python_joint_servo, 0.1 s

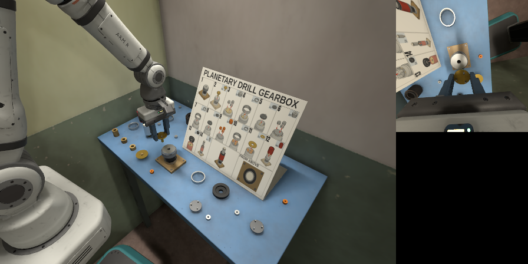R joints 10 17 129 1 33 -82, 446 -68 127, 0 1 -100, -95 32 0, 37. Torso joints 518. Base. Camera 35 -482 593, 66 42 -63, 51 -86 -3
arm.servo_j([0.179, 0.305, 2.253, 0.013, 0.581, -1.438])
arm.gripper.move(0.037)
torso.move(0.518)
base.move(0.000, 0.000, 0.000)

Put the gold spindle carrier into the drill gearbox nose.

arm.servo_j([0.233, 0.311, 2.240, 0.001, 0.587, -1.484])
arm.gripper.move(0.033)
